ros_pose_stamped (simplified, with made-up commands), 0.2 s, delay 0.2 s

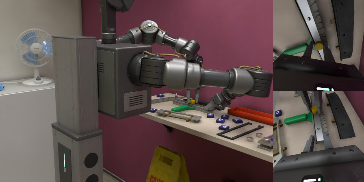R 574 -134 31, 1 77 -64, 100 -1 1, 30. L 578 -17 42, -1 0 -100, 83 -55 -1, 34. Base. Camera -714 -1080 468, 63 74 -22, 76 -65 0
right_pose: {position: {x: 0.5737, y: -0.1339, z: 0.0312}, orientation: {x: -0.642, y: -0.639, z: -0.304, w: 0.295}}
right_gripper: {position: 0.0302}
left_pose: {position: {x: 0.5779, y: -0.0166, z: 0.0420}, orientation: {x: -0.881, y: -0.472, z: 0.005, w: 0.000}}
left_gripper: {position: 0.0338}
base: {forward: 0.0000, left: 0.0000, turn_left: 0.000}

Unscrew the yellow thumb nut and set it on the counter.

right_pose: {position: {x: 0.5732, y: -0.1343, z: 0.0289}, orientation: {x: -0.644, y: -0.638, z: -0.301, w: 0.296}}
left_pose: {position: {x: 0.5782, y: -0.0169, z: 0.0417}, orientation: {x: -1.000, y: -0.022, z: 0.004, w: 0.000}}
